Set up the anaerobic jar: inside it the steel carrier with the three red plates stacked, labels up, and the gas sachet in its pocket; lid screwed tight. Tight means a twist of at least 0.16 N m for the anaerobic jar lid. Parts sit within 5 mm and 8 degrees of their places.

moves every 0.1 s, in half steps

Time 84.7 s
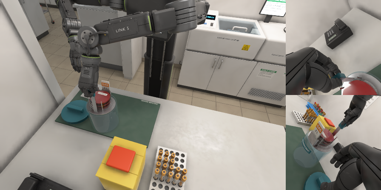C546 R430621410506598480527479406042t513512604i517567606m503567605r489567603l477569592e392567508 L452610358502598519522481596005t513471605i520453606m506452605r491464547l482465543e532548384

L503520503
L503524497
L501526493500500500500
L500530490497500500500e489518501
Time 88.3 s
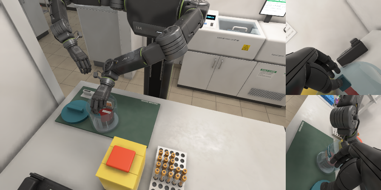C546 R430624412502600491578493438042t513512604i517567606m503567605r489567603l477569592e391564499 L452639358484588456522547586012t513473605i521448605m504448605r491464547l482465543e528572383

R504506501507456511500 L500496484t500510500i499489500m501490500r500502505l500501503e496496502
R504508501507456511500 L498498480i500493500r500501503
R503508500504456511500 L497500482r500501505l501502504
R503508500504456511500e502490453 L498500486r500501504
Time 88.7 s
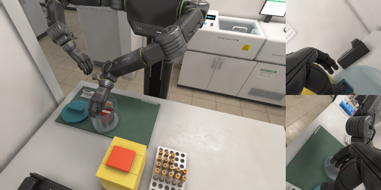C546 R430626412497600495592501461042t513512604i517567606m503567605r489567603l477569592e391563491 L451639355485588456522547586030t513482605i520439605m505439605r492466553l482467548e527571384

R503508500504456511500 L501498493r500501504l500500502
R503508497504456511500 L503484500l500500502
R503510497504456511500 L506468505t500502500i500498500m501498500
R503512497503458513500 L516448515503502505500t499508500i500492500m501492500
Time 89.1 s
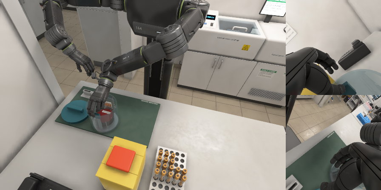C546 R430628412493600496598507484042t513512604i517567606m503567605r489567603l477569592e392562483 L451637355485588456522547586032t513483605i520439605m505438605r492466555l482467550e528570383

R501510496501458511500 L531436525508504512500t500514500i500487500m500487500e542448480
R502510494501458511500 L550446527516506521500i500488500m500488500e571458470
R501512493501456511500 L565464524523508529500e592472466
R500514490500456513500 L572486519528510533500
